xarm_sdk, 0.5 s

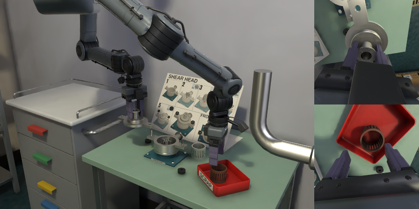R 491 -215 87, 0 0 -100, -50 -87 0, 78. L 207 23 169, 0 0 -100, -89 -46 0, 37. Base. Camera 218 -1106 593, 7 94 -32, 100 -8 -1
right.set_servo_cartesian([491.1, -215.3, 86.6, -180.0, -0.2, -29.8])
right.set_gripper_position(702)
left.set_servo_cartesian([207.1, 22.7, 169.1, 179.8, -0.2, -62.9])
left.set_gripper_position(333)
base.move(0.0, 0.0, 0.0)

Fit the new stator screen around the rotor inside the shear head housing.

right.set_servo_cartesian([471.0, -104.7, 91.5, -180.0, 0.0, -29.8])
left.set_servo_cartesian([207.1, 24.3, 171.2, 179.9, 0.0, -62.9])
left.set_gripper_position(181)
base.move(-0.1, 0.2, 0.0)
